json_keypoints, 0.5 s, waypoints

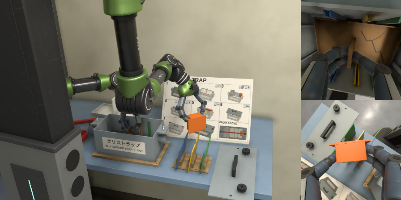R 414 -313 210, -37 -33 -87, -70 71 2, 49, tips 0 -33 144, 12 33 146, -12 34 146. L 385 -24 114, 3 13 -99, 10 -99 -13, 1, tips 0 9 144, 12 -9 146, -12 -10 146. Base. Camera -701 -666 831, 82 40 -42, 41 -91 -6
{"right": {"points": [457.7, -273.3, 314.6, 438.1, -337.9, 209.5, 389.5, -288.8, 211.1], "thumb": [0.0, -32.7, 144.3], "index": [11.5, 33.5, 146.2], "middle": [-11.5, 33.6, 146.5]}, "left": {"points": [382.0, -39.5, 233.1, 386.0, -34.1, 112.8, 384.0, -13.1, 115.6], "thumb": [0.0, 8.9, 143.8], "index": [11.5, -9.3, 146.1], "middle": [-11.5, -9.6, 145.8]}, "base": [0.0, 0.0, 0.000]}

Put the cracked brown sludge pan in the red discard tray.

{"right": {"points": [457.6, -273.4, 314.7, 432.8, -332.7, 209.8, 394.6, -294.1, 211.1], "thumb": [0.0, 1.5, 130.6], "index": [11.5, 4.4, 137.2], "middle": [-11.5, 3.5, 137.4]}, "left": {"points": [378.6, -22.0, 369.3, 382.8, -16.9, 249.0, 380.9, 2.8, 251.5], "thumb": [0.0, -20.5, 124.9], "index": [11.5, 16.1, 131.8], "middle": [-11.5, 15.8, 132.3]}}
